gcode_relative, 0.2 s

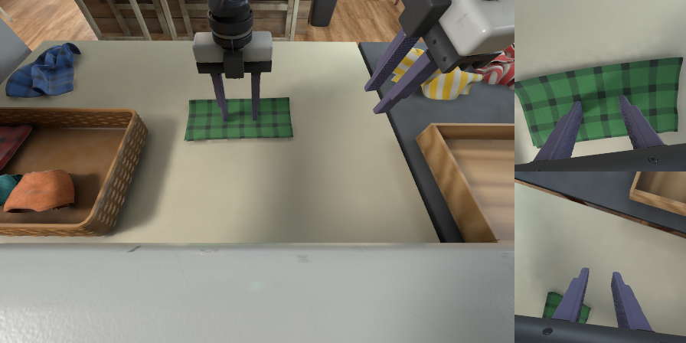R 426 -209 906, 21 0 -98, -96 -17 -20, 36. L 493 41 798, 0 1 -100, 4 -100 -1, 57. Base. Head 0 60. Camera 137 0 1144, 50 0 -87, 0 -100 0

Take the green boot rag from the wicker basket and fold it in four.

T2 G91 G1 X0.3 Y0.0 Z-4.9
